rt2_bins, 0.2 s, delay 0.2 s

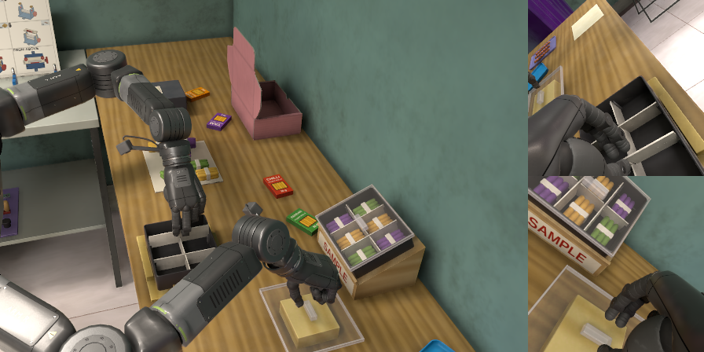R 652 -299 81, 4 0 -100, 100 4 4, 26, tips 15 26 125, 24 67 126, 7 67 125, -10 40 66, -22 39 60. L 451 -32 73, -1 0 -100, -7 100 1, 5, tips 14 -36 124, 24 -56 125, 6 -57 125, -10 -42 58, -22 -41 52. Base. Camera 332 -930 853, 26 77 -58, 95 -29 4

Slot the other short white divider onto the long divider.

0 128 128 128 128 128 128 186 128 128 128 128 128 128 128 128 128 128 128 128 128 128 128 129 128 130 130 127 128 255 128 127 128 128 129 128 128 129 128 128 128 128 128 128 128 128 128 128
